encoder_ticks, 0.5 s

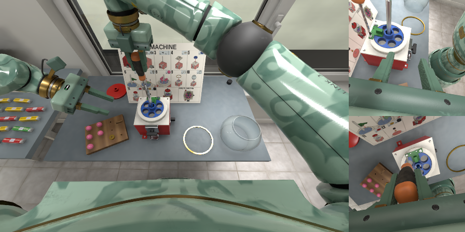R joints 99 -16 -68 55 128 -137 -51, 503 117 300, 1 0 -100, -15 -99 -1, 29. L joints 104 82 -106 120 153 -63 123, 389 226 236, -2 -80 -60, -100 2 0, 46. Torso joints 280. Base. Head 0 60. Camera 157 0 559, 50 0 -86, -1 -100 0
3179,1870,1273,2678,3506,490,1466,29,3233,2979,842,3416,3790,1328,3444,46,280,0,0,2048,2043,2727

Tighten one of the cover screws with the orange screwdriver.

3176,1862,1282,2672,3506,476,740,19,3234,2979,842,3416,3791,1328,3445,46,280,0,0,2048,2043,2727
